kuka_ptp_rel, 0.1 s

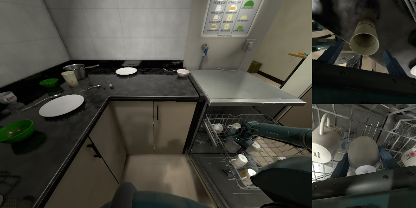R joints 41 78 -79 73 -93 47 71, 357 -588 605, 8 -6 -100, 96 26 6, 67. L joints 75 107 -51 126 121 -98 131, 261 382 983, 6 -25 -97, 96 27 -1, 96. Torso joints 284. Base. Head -14 37. Camera 114 -21 1226, 78 -19 -60, -24 -97 0

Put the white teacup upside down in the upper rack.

R: PTP_REL {A1 -0.48, A2 -0.84, A3 -0.12, A4 -1.02, A5 0.12, A6 -0.63, A7 -0.26}
R: GRIP(61.6)
L: PTP_REL {A1 -0.72, A2 0.25, A3 -1.34, A4 0.83, A5 -0.99, A6 1.92, A7 -0.20}
